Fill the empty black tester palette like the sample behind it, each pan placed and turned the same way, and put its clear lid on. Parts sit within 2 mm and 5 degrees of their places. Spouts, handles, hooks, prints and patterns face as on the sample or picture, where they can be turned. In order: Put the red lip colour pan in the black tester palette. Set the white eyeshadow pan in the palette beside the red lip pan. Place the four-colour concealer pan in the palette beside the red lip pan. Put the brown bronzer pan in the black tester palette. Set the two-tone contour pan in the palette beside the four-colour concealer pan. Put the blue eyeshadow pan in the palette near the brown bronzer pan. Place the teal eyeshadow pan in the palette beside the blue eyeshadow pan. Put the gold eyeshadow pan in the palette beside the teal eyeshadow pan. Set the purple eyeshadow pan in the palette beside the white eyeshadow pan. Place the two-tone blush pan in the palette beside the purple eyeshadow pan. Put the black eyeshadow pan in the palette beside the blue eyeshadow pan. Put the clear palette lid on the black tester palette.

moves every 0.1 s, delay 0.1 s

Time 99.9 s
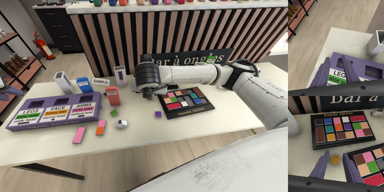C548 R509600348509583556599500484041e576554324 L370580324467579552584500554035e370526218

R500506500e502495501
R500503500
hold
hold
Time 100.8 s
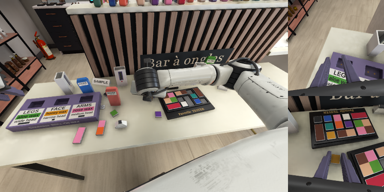C548 R509603348510583556599500483028e576552324 L370580324467579551584500554035e371526218

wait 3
R500493500e500491502
R501485500500499500500e503479504
R505475501500496500500e511467503
R510469502499494500500e519469499
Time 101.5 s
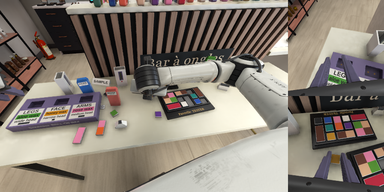C548 R509600347509583556599500484028e576548325 L370580324467579551584500554035e371526218

R523470503499493500500e534479491
R536476505500492500500e548485482
R544487507500491500500
R547495508500491500500
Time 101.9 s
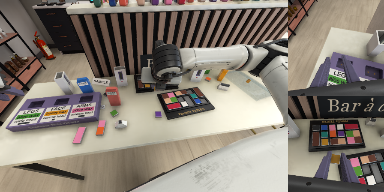C548 R519588349503583556600500495028e591537321 L370580324467579552584500554035e371526218

R548499508500491500500
R548501508500492500500
R549501508500492499500
R548502507500492499500
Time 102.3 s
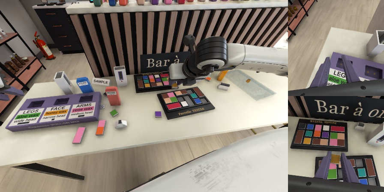C548 R540586353495583556600501509028e617536302 L370580324467579552584500554035e370526218

R543507506500492500500
R535513506501493500500
R522517504501494500500
R511518502500496500500
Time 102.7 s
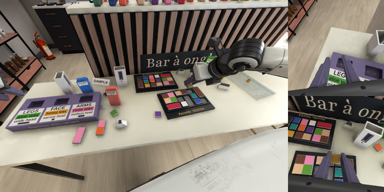C548 R558590356488583555598500521028e631534280 L370580324467579552584500554035e370526218

R504511500
R501504500
hold
hold
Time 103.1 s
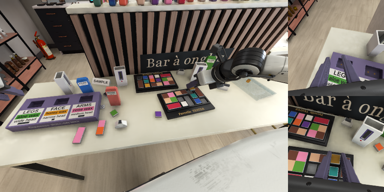C548 R561594356486582555597500524028e632534277 L370580324467579552584500554035e371526218

R500504500
R500508500
R500509500
R500507500
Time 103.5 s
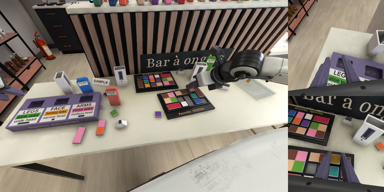C548 R561596356486583555597500524028e632534277 L370580324467579551584500554035e371526218

R500505500
R500504500
hold
R500501500500499500510
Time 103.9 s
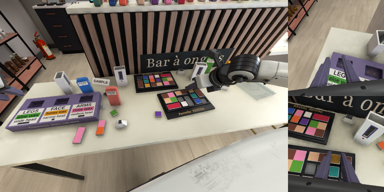C548 R561599356486582555597500524028e632534277 L370580324467579552584500554035e371526218

R500501500500499500507
hold
hold
R500500500
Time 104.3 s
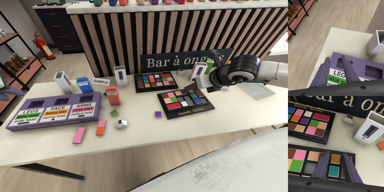C548 R561599356486582555597500525038e632534277 L370580324467579552584500554035e371526218

hold
hold
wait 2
R500494499
R498489498499498500506
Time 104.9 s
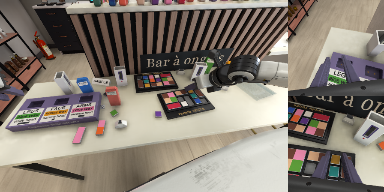C548 R561599356486583555597500525035e632534277 L370580324467579551584500554035e371526218

R493487496499493499500
R488488492499489499500
R483491488499486500500
R480494485499483500500
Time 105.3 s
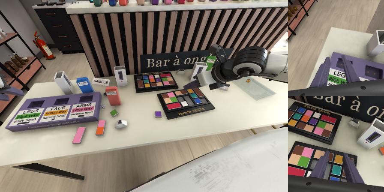C548 R558594353480583551593500536041e633534276 L370580324467579551584500554035e371526218

R478497484499482499500
R478498484499483499500
R477499484499483500500
R477500483499482500500
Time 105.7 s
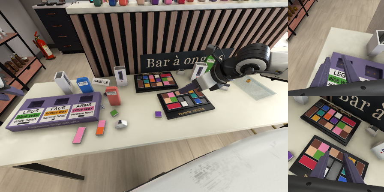C548 R548592346469584544580499559041e633534276 L370580324467579551584500554035e371526218

R478501483498482499500
R478501483498483499500
R478500483499483499500
R478500483499483499500
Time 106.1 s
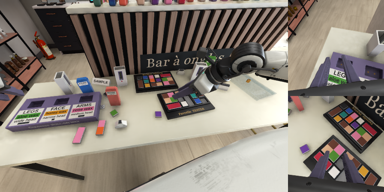C548 R538592338459586532562500579041e631534280 L370580324467579551584500554035e371526218

R478500483499483499500
R479500483499483499500
R479500483499483499500
R478501483500483499500
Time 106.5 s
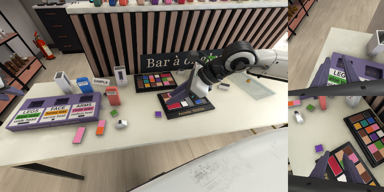C548 R529592331454587519539500592041e628536286 L370580324467579551584500554035e371526218

R478501483500482499500
R479502483499483498500e488500521
R481503484499485499500 Le500502501
R484504487500486499500
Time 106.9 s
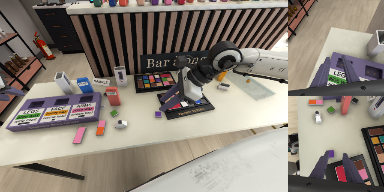C548 R519594323453588507514500599041e623538295 L370581324467579552584500554035e371527218

R489506490500489499500
R493506494500492500500
R496504497500496500500
hold
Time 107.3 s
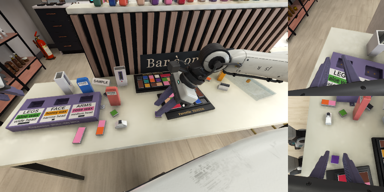C548 R515595320453588499499500600041e619539300 L370580324467579551584500554035e370527218

hold
hold
R501508501500501500500
R502515501
R501516501500501500500
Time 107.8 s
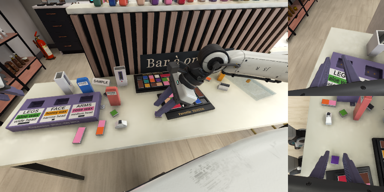C548 R515597320453588500499500600041e619539300 L370580324467579552584500554035e371527218

R500513501
R500509500
R500506500
hold
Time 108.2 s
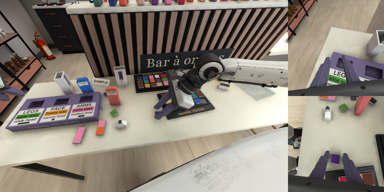C548 R515603320453588500500500600041e619541300 L370580324467579551584500554035e370527218

hold
R500500500500500500483
hold
hold
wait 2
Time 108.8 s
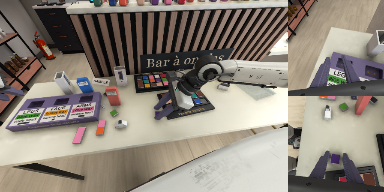C548 R515603320453588500500500600041e619541300 L370580324467579551584500554035e370527218

hold
hold
hold
R500494500
R501486500
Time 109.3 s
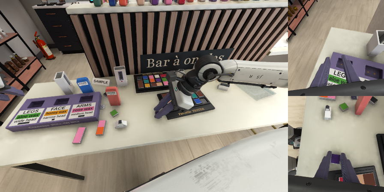C548 R515603320453588500500500600028e619541300 L370580324467579551584500554035e370527218

R502477501500498500500
R505471503500496500500e502489499
R514470510500494500500
R524474516500493500500
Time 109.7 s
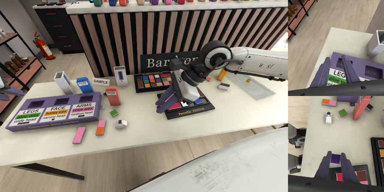C548 R517592321453588499496499600028e619538299 L370580324467579551584500554035e371527218

R531485521499494500500
R535495524499494500500
R537500526500494500500
R537502526501494499500
